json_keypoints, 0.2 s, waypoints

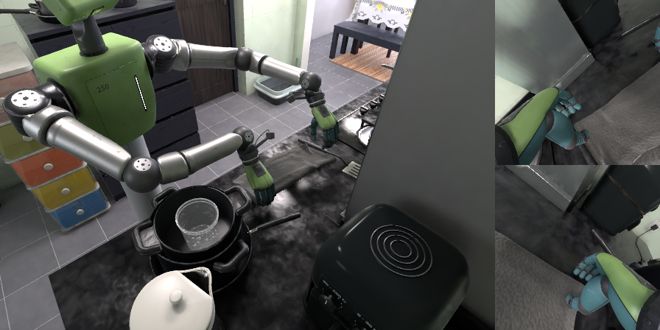R 555 143 884, -5 2 -100, 94 -33 -5, 44, tips 15 17 124, 21 76 126, 4 76 125, -13 77 122, -28 79 109. L 622 425 962, 1 -2 -100, -92 40 -2, 44, tips 15 -17 124, 21 -76 126, 4 -76 125, -12 -77 121, -27 -79 109. Camera 917 -414 1659, -44 58 -69, 81 59 -3
{"right": {"points": [560.9, 141.4, 1004.1, 525.0, 153.9, 885.9, 585.1, 132.7, 882.6], "thumb": [15.0, 17.1, 124.0], "index": [21.0, 75.7, 125.6], "middle": [4.0, 76.1, 125.1], "ring": [-12.8, 77.0, 121.7], "little": [-27.8, 79.1, 109.4]}, "left": {"points": [620.5, 427.3, 1082.1, 592.8, 438.2, 961.6, 651.3, 412.7, 962.7], "thumb": [15.1, -17.4, 124.3], "index": [21.3, -76.1, 125.5], "middle": [4.0, -76.4, 125.1], "ring": [-12.5, -76.7, 121.4], "little": [-27.4, -78.5, 109.3]}}

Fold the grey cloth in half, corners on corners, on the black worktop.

{"right": {"points": [561.3, 141.4, 993.8, 525.0, 154.0, 875.7, 585.5, 132.6, 872.2], "thumb": [15.1, 16.8, 124.0], "index": [20.9, 76.2, 126.1], "middle": [4.0, 75.5, 125.0], "ring": [-12.8, 76.9, 121.6], "little": [-27.7, 79.0, 109.4]}, "left": {"points": [630.8, 423.8, 1081.0, 601.5, 434.1, 960.8, 661.7, 412.8, 961.3], "thumb": [15.2, -17.7, 124.3], "index": [21.3, -75.6, 125.5], "middle": [4.1, -76.0, 125.0], "ring": [-12.4, -76.2, 121.4], "little": [-27.3, -78.2, 109.3]}}
